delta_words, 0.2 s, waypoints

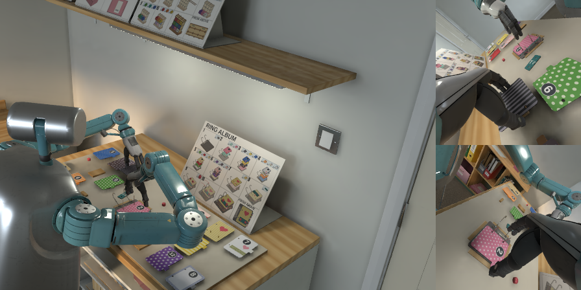R -224 921 1384, 4 100 4, -70 0 71, 89, tips 15 -5 124, 21 99 125, 4 98 125. L -280 949 1638, 1 100 -1, -71 1 70, 73, tips 15 -2 124, 21 -90 125, 4 -91 125. Base. Camera 1005, 3 44 90, 100 -8 0

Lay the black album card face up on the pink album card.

R right 38 down 2 near 32 ccw 1 close 1t500500500i500500500m500501500 L right 7 up 25 near 40 tipaway 0 close 15t500495500i500503500m500502500 B500500500
